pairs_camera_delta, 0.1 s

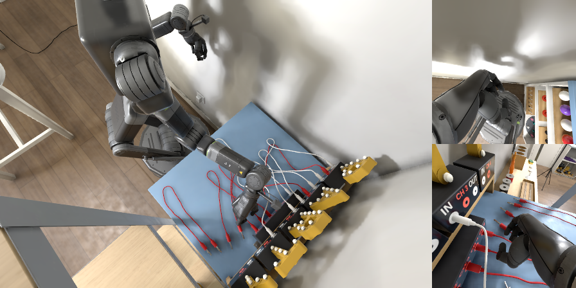R 133 293 857, 31 56 77, -78 61 -12, 9, tips 18 30 106, 17 66 108, 6 43 74, -10 40 66, -22 39 60. L -62 -405 1038, 19 84 51, -31 55 -78, 8, tips 18 -31 106, 18 -63 108, 7 -44 74, -10 -41 66, -21 -39 60. Base. Camera 940, 3 -35 -94

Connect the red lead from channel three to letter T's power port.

R: position x=-32 y=+18 z=-3 rotation rx=-3.7 ry=-1.8 rz=+4.8 grip=-1 thumb thumb_x=+0 thumb_y=-1 thumb_z=+1 index index_x=+0 index_y=-3 index_z=-1 middle middle_x=+0 middle_y=+0 middle_z=+0 ring ring_x=+0 ring_y=+0 ring_z=+0 little little_x=+1 little_y=+0 little_z=-1 | L: position x=+0 y=+0 z=+0 grip=+1 thumb thumb_x=+1 thumb_y=+0 thumb_z=+0 index index_x=+0 index_y=-1 index_z=+0 middle middle_x=+0 middle_y=+1 middle_z=+0 ring ring_x=+0 ring_y=+0 ring_z=-1 little little_x=+0 little_y=+0 little_z=+0 | base forward=+0 left=+0 turn_left=+0.0
